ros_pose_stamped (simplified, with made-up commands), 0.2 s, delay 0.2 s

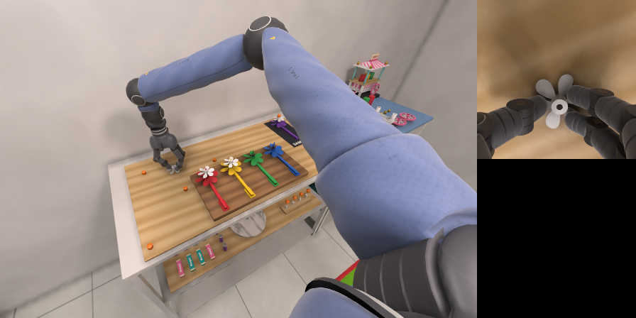R 860 -82 36, -3 -5 -100, -43 -90 6, 19, tips 0 -21 177, 15 20 177, -15 20 178. Base. Head -28 41. Camera 133 -43 659, 66 -35 -66, -47 -89 0
pose: {position: {x: 0.8603, y: -0.0823, z: 0.0359}, orientation: {x: 0.975, y: -0.218, z: -0.007, w: 0.027}}
gripper: {position: 0.0187}
thumb: {thumb_x: 0.0000, thumb_y: -0.0211, thumb_z: 0.1765}
index: {index_x: 0.0152, index_y: 0.0200, index_z: 0.1775}
middle: {middle_x: -0.0152, middle_y: 0.0202, middle_z: 0.1778}
base: {forward: 0.0000, left: 0.0000, turn_left: 0.000}
head: {pan: -0.484, tilt: 0.718}

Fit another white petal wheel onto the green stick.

pose: {position: {x: 0.8597, y: -0.0831, z: 0.0349}, orientation: {x: 0.976, y: -0.218, z: -0.007, w: 0.027}}
gripper: {position: 0.0103}
thumb: {thumb_x: 0.0000, thumb_y: -0.0167, thumb_z: 0.1766}
index: {index_x: 0.0152, index_y: 0.0170, index_z: 0.1785}
middle: {middle_x: -0.0152, middle_y: 0.0162, middle_z: 0.1778}
